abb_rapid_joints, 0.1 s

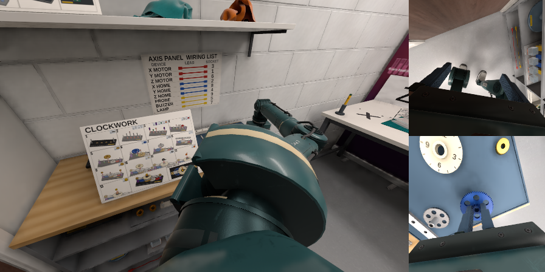R joints 113 129 -102 61 74 -88 -1, -11 -765 844, 0 0 -100, -91 -42 0, 17. L joints 4 27 -48 115 18 -90 60, 292 112 665, 10 -6 -99, 13 -99 7, 110. Torso joints 366. Base. Head -72 34. Camera 56 -84 1312, 25 -79 -57, -95 -31 0
T_ROB_R: MoveAbsJ [113.3,129.1,-102.1,61.2,74.1,-88.3,-0.8], vmax, fine, tool0;
T_ROB_R: g_MoveTo 17.1;
T_ROB_L: MoveAbsJ [3.6,27.2,-47.7,114.5,18.1,-89.6,60.1], vmax, fine, tool0;
T_ROB_L: g_MoveTo 110.0;
Set_torso [365.7];
Set_base [0.0,0.0,0.0];
Set_head [-72.2,34.5];

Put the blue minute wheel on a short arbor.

T_ROB_R: MoveAbsJ [114.1,126.5,-103.7,67.4,74.5,-90.2,8.4], vmax, fine, tool0;
T_ROB_R: g_MoveTo 0.2;
Set_head [-72.1,34.5];
